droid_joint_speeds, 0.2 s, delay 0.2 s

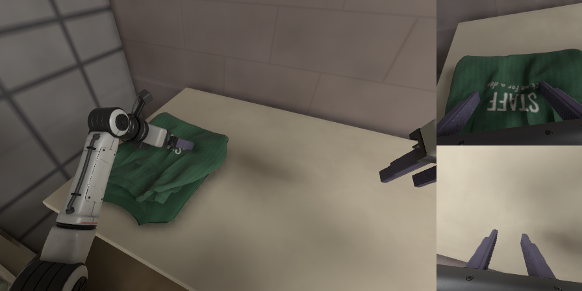R joints 88 83 -75 127 80 -88 -125, 423 -367 1002, 37 -7 -93, 18 98 0, 50. L joints 36 5 -8 84 21 -77 -15, 678 152 883, 63 -29 -72, -43 -90 0, 128. Torso joints 355. Base. Head 0 42. Camera 153 0 1331, 74 0 -67, 0 -100 0

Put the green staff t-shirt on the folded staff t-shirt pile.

[0.00, 0.00, 0.00, 0.00, 0.00, 0.00, 0.00, 0.61, -0.08, 0.03, 0.00, 0.15, 0.03, -0.06, -0.01, 0.00, 0.000, 0.000, 0.000, 0.00, 0.00, 0.00]
